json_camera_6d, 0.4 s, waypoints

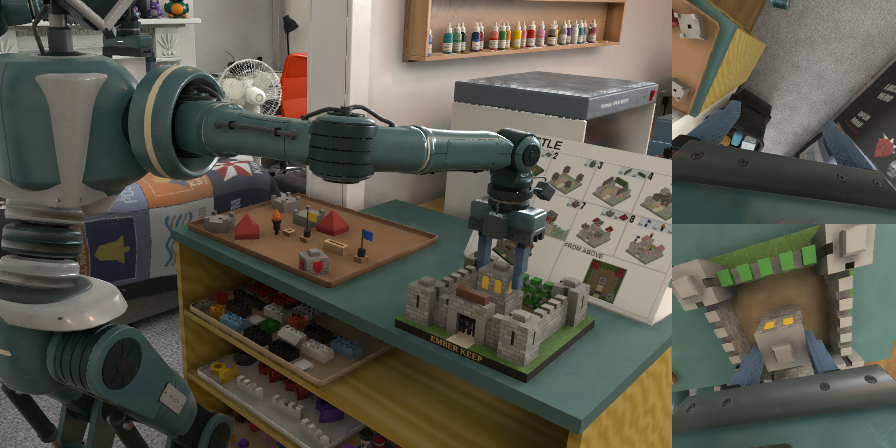R 268 84 1066, -2 94 33, 73 25 -64, 52. L -497 -334 1582, -2 94 33, -93 -14 35, 110. Base. Camera 1322, 2 -94 -33
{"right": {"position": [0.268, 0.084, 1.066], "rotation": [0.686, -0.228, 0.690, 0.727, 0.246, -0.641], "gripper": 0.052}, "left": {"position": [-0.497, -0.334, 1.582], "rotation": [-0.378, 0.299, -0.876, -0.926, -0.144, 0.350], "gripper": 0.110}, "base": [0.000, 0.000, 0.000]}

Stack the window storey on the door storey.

{"right": {"position": [0.268, 0.085, 1.067], "rotation": [0.687, -0.228, 0.690, 0.727, 0.247, -0.641], "gripper": 0.062}, "left": {"position": [-0.498, -0.334, 1.582], "rotation": [-0.378, 0.299, -0.876, -0.926, -0.143, 0.350], "gripper": 0.110}, "base": [0.000, 0.000, 0.000]}
